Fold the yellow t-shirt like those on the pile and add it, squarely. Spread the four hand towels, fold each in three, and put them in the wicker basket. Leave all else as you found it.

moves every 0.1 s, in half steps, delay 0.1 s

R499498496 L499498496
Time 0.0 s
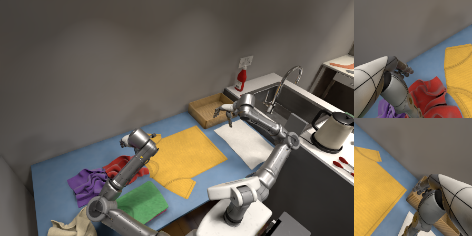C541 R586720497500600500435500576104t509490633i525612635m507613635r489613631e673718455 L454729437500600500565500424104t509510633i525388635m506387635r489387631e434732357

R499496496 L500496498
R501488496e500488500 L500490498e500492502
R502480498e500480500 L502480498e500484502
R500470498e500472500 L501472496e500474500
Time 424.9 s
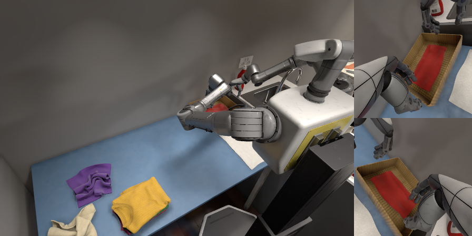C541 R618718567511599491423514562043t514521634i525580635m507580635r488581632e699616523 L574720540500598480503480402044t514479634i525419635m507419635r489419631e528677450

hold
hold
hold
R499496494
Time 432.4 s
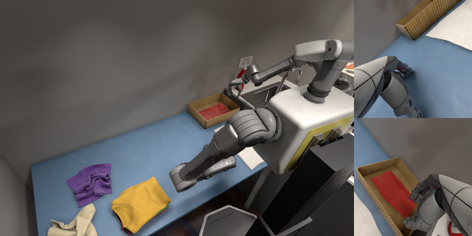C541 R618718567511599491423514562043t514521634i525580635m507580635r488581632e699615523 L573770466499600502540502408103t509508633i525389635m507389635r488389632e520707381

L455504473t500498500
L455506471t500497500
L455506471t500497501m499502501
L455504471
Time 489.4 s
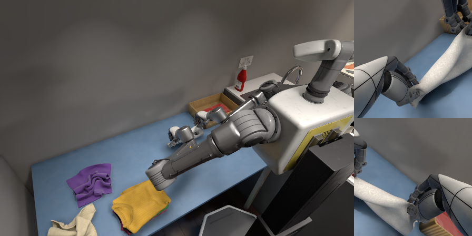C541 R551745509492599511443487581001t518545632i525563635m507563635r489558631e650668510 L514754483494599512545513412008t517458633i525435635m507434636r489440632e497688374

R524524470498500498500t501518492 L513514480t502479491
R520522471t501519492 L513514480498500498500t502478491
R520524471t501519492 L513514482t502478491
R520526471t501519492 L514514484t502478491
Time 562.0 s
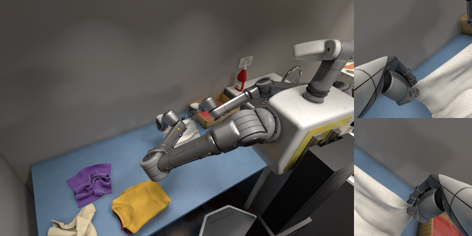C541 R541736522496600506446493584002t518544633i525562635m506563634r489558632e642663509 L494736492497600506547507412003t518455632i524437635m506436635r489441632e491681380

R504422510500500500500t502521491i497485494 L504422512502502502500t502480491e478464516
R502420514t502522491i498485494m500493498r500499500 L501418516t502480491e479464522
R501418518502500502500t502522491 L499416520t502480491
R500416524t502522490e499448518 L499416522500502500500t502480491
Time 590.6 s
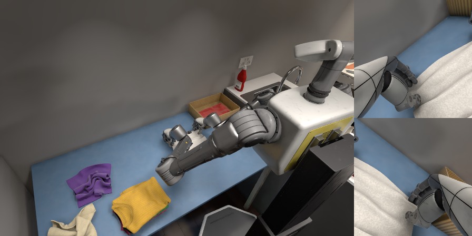C541 R554769521498600503449496586026t516532633i525574635m507575635r489575631e647679501 L506769493498600503550503413028t515470633i525426635m507425635r488424631e506697385

R504506497t498489501i500504500 Lt498509502m500498501
R504506497t499497501i500501501r500498500 Lt500502501i500501500m500502501r500502500
Rt500507499i499496500m500498500r500496500 L503506495t500495499i500505499m500501500r500505500
Rt501517496i499490498m500495499 Lt501486497i499510498m500504499r500505500
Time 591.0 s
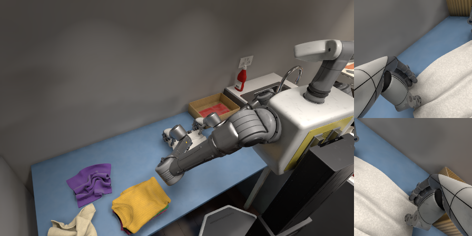C541 R553769521498600503449497586033t515527634i525577635m507577635r488575631e647679501 L505769494498600503550503413031t515472634i525425636m507424636r488425631e506697385

Rt502526492i499485496m500492498 Lt502481495i499512497m500506498r500504500
R502504500t502522493r500499500 Lt502478493i499512497m500507498
R502502500t500514495i499491498m500494499r500498500 L502502498t501485495i499509498m500506499r500503500
R502502500t499508498r500497500 Lt499493498i499505499r500503500
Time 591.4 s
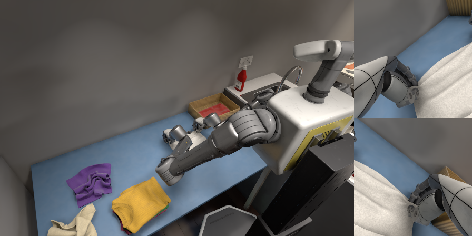C541 R553770522498600503449497586006t518547629i524567633m507570633r489572631e647679501 L506770493498600503550503413005t518454629i524436633m507429634r488430631e506697385

Rt499505499i499494499r500497500 L504502497t498499501i500503500r500504500
R504504499t499502500i500496499m500498500r500496500 L502504498t498503502i500502500m500501501r500503500
Rt498498501i500498500m500499501 Lt498505502i500501500m500500501r500503500
Rt498495502i500499500m500500501 L502506498t498505502r500503500
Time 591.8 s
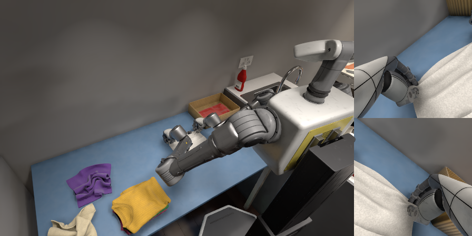C541 R553769522498600503449496586005t518546630i524566634m507569633r489567631e647679501 L506769493498600503550504413005t518455631i524436634m507432634r488434631e506697385

Rt498494503i500500501r500499500 Lt498505502i500500501
Rr500499500 L504504497t499505502i501499501r500501500
R502506500t499496502i501501501 Lt498507502i501497501m500499501r500498500
R502506500t499502500i500498500m500498501r500498500 L503506495t499508502i501497501m500501501r500496500
Rt500506498i500496499m500497500 Lt498509502i500497501
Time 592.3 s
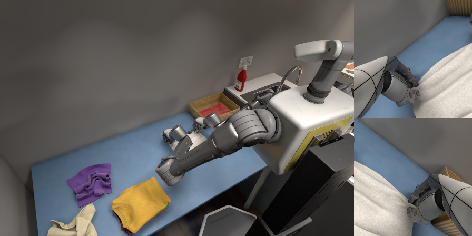C541 R553769522498600503449496586008t517542632i524566634m507568634r489566631e647679501 L506769493498600503550504413009t517459633i524436634m507432634r488436631e506697385

R502504500t501514495i499492497m500495499 Lt499504502i500500501r501500500
Rt501517493i499489496m500494498r500499500 Lt499500500m500501500r500503500
R502504500t501516494r500499500 Lt501491498i500505499m500503499r500505500
Rt501515494i499490497 L503506495t502482494i499509497m499506498
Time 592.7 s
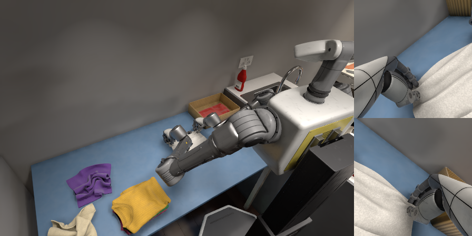C541 R553769522498600503449496586004t518545632i524565634m507566634r489564631e647679501 L506769493498600503550504413011t517461634i524436635m507432635r489434631e506697385

R502504500t501517493i499489496m499495498r500499500 Lt502478491i499512495m499507497r500503500
Rt501518492i499488496r500499500 Lt502481492i498511496m499507498
Rt501518492m499494498 L504506497t501481492i498512496m500506498
R502504502t501518492r500499500 Lt501482492r500501500
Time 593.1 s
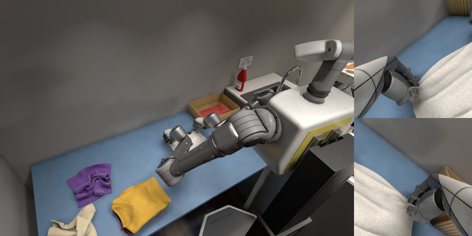C541 R553769522498600503449496586003t518545632i525564634m506565634r489563631e647679501 L506769493498600503550504413002t518455632i524438634m506436634r489439631e506697384

Rt501518492 Lt502481491i499513495m500506498r500501500
Rt501518492i498488496 Lt502481491r500502500
Rt501518492r500499500 Lt502481491
Rt501518492 L504506497t502481492
Rt501519492m500494498 Lt502481492
Rt501519492 Lt502481492
Rt501519492i499487496 Lt502481491
Rt502519492 Lt502481491
Rt502519492r500499500 Lt502481491
Rt502520492i498487495m500494498 Lt502481491
Rt502520492 Lt502481491
R502498498t502520491 L503498495t502481491
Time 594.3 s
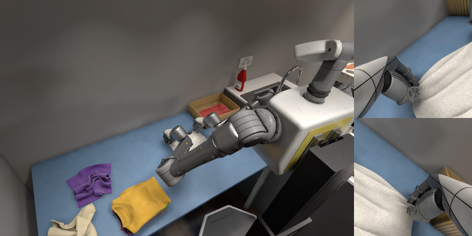C541 R553769522498600503449496586003t518545632i525564635m506564634r489561631e647679501 L506769493498600503550504413001t518454632i525438635m506436634r489441631e506697384

R504486497502500502500t502520491m500493497 L503488495500500500500t502481491
R505476495t502520491i498486495r500499500 L505476493502500502500t502481491
R509468491505500503500t502520491 L509466491505500503500t502481491
R512466484507500503500t502520491 L514464484507502503500t502481491
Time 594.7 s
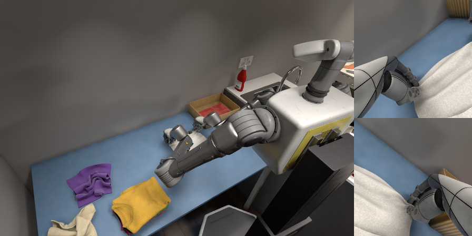C541 R553766522497600504449495586003t518545632i525564635m507564634r489560631e648678502 L506766492498600504550505413001t518454632i525438635m506436634r489441631e506697383

R515468477507500503500t502520491 L515468477507502503500t502481491
R516472475505500503500t502520491e514492510 L516472475505500503500t502481491
R516478473505500503500t502520491 L518478473505500503500t502481491
R518482473t502520491 L520482473505500503500t502481491
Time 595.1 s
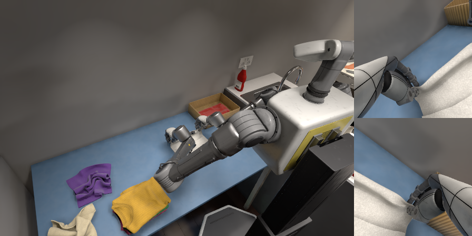C541 R556760517495599509449489586003t518545632i525564635m507564634r489559631e652677504 L509760487495600509549510413001t518454632i525438635m506436634r489441631e505697376

R520486471504498501500t502520491 L522484470t502481491
R520488471504498501500t502520491 L522486470504500501500t502481491e500498474
R521492468505500503500t502520491 L521490466505500503500t502481491
R521494468505500503500t502520491 L521494466505500503500t502481492
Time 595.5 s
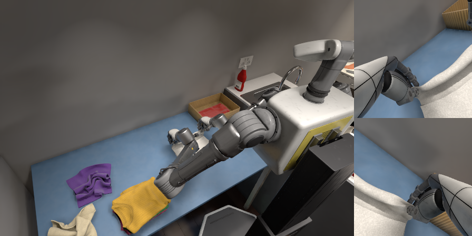C541 R559757512493599512449486585003t518545632i525564635m507564635r489559631e656678505 L513757481494599512549513414001t518454632i525438635m506436634r489441631e506697370

R521498468504500501500t502520491e510506498 L523498468504500501500t502481492
R521502468504498501500t502520491 L523500468504500501500t502481492
R519502469505498503500t502520491 L521502468505500503500t502481491i497514495m500507497
R521506468505500503500t502520491 L521506466505500503500t502481491
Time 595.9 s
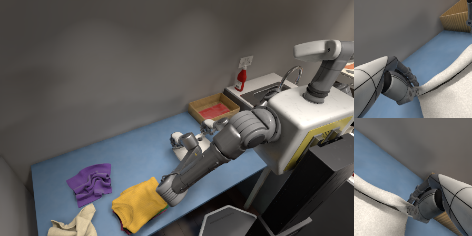C541 R563757505491598515449482584003t518545632i525564635m507564635r489559631e659680504 L517757475492599515549517414001t518454632i525437635m506436635r489441631e509698362

R521510468505500503500t502520491 L523510468505502503500t502481491
R520516471505500503500t502520491e506516487 L522514470507502503500t502480491r500501500
R516520475507500503500t502520491 L518520475507500503500t502480491
R513524480507500503500t502520491 L513524480507500503500t502480491
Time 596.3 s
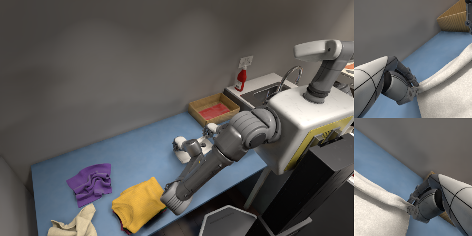C541 R567759499488598519449478583002t518545632i525565635m507564635r489559631e662684502 L521759468490598519548522415001t518454632i524437635m506437634r489441631e513699355

R508522487505500503500t502520491 L508522487505500503500t502480491e517508489
R505514493t502520491 L505514493505500503500t502480491e508506497
R504506497502500502500t502520491 Lt502480491e504504499
Rt502520491 Lt502480491i498515494
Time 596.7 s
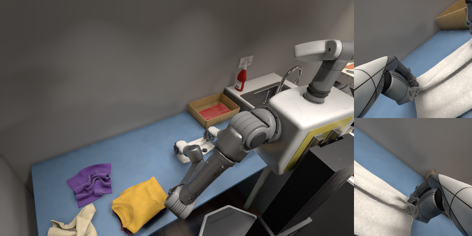C541 R568763497487597522450475583002t518546632i525565635m507564635r489559631e662687499 L522763466487597522547526416001t518454632i524437635m506437634r489442631e517701351

Rt502520491 Lt502480491
R502498500t502520491 Lt502480491
Rt501518493i498486495m499493498 Lt501484493i499513495m500505498
Rt501516493i498487495m499494498 L502496500t501487495i499511496
R502496502498500498500t501514495i499488496m499495498 L502496500498500498500t500489496i499510497m500504499r500499500
R502494502495500497500t500504498i499493498m500498499r500503500 L502494500495498497500t499498499i499504498m500501499r500496500
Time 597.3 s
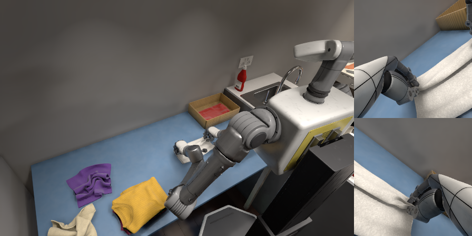C541 R568763497487597522450475583003t518546632i525565636m506564635r489559631e662687499 L522763466488597522547525415001t518454632i525437635m507437635r489442631e517701351

R502494502493500497500t498493501i500499499m500501499r500506500 L502494502493498497500t498507501i499499499m500498500r500493500
R500494502493498495500t498486502i500505500m500505500r500510500 L501494504491500497500t498514502i500493500m500494500r500490500
R501496504491498493500t498490502i500502500m500502500r500505500 L499494504491500495500t498511502i500496501m500498501r500495500
R499496504489500494500t498491501i500505501m500504501r500505500 L499494504489500494500t498509501i500494501m500496501r500495500
